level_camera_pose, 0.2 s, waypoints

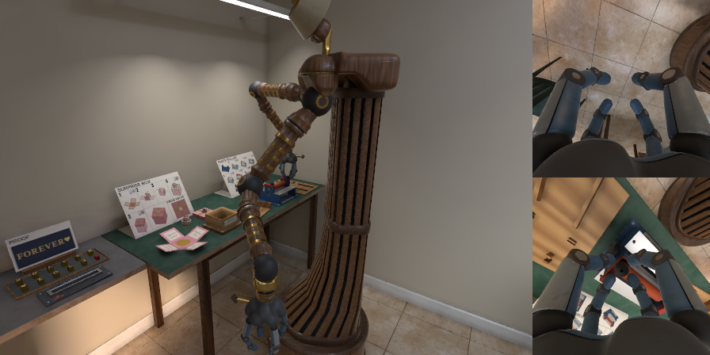R 163 670 2191, 0 100 0, -65 1 -76, 38, tips 0 -29 178, 29 0 179, 1 29 179, -29 1 178. L -1 829 814, 0 100 0, -44 0 90, 59, tips 0 40 179, 39 0 179, 0 -39 179, -39 0 179. Base. Camera 826, 0 30 95, 100 0 0
R541668798500600500435501424038t500500500i500500500m500500500r500500500 L500707453500600500456500590059t500500500i500500500m500500500r500500500 B500500500

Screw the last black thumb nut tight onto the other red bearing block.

R543661796500600500435500424038r500500499 Li501500500 B500501500
